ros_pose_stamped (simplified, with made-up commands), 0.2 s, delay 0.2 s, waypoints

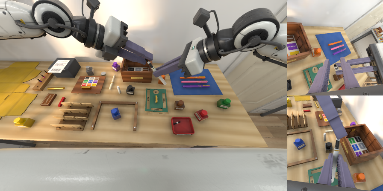R 442 -58 181, 30 64 -71, 90 -43 0, 12. L 466 -10 226, 27 -77 -58, -31 -64 71, 29. Base. Head 0 56. Camera 141 0 454, 56 0 -83, 0 -100 0
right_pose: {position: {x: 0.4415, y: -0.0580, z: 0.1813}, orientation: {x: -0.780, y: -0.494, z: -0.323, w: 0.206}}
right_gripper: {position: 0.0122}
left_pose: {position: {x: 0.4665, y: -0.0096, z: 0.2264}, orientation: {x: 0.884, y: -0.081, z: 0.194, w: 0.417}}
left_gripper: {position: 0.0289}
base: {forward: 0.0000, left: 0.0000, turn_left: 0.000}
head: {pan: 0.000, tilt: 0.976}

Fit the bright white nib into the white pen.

right_pose: {position: {x: 0.4413, y: -0.0589, z: 0.1812}, orientation: {x: -0.778, y: -0.497, z: -0.324, w: 0.206}}
right_gripper: {position: 0.0002}
left_pose: {position: {x: 0.4665, y: 0.0018, z: 0.2357}, orientation: {x: 0.885, y: -0.078, z: 0.193, w: 0.416}}
left_gripper: {position: 0.0288}
head: {pan: -0.002, tilt: 0.976}
